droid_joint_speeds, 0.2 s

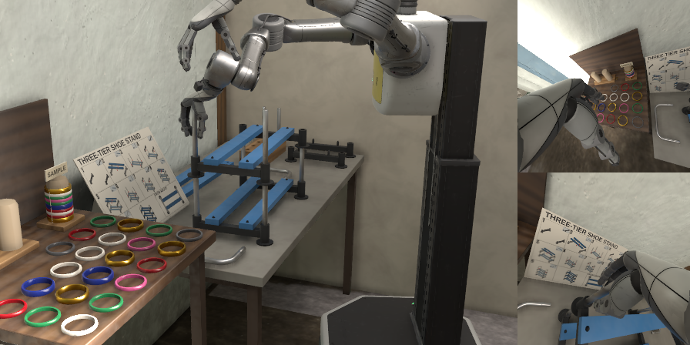R joints 95 7 -90 76 66 -97 130, 668 137 323, 0 0 -100, 76 -65 0, 29, tips 15 28 134, 26 73 135, 6 73 135, -11 44 71. L joints 88 94 -64 93 -90 86 -141, 572 435 581, -14 -5 -99, -94 -31 14, 104, tips 9 10 133, 25 -112 135, 6 -113 135, -11 -113 131. Torso joints 741. Base. Camera 355 2009 809, 6 -95 -31, -100 -7 0

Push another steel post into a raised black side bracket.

[0.23, 0.10, 0.09, 0.10, 0.21, -0.09, -0.03, 0.72, 0.000, 0.000, 0.000, 0.000, 0.000, 0.000, 0.000, 0.000, 0.000, 0.000, 0.000, 0.000, 0.03, -0.01, 0.01, -0.02, 0.01, 0.03, -0.01, 0.00, 0.000, 0.000, 0.000, 0.000, 0.000, 0.000, 0.000, 0.000, 0.000, 0.000, 0.000, 0.000, -0.015, 0.000, 0.000, 0.00]
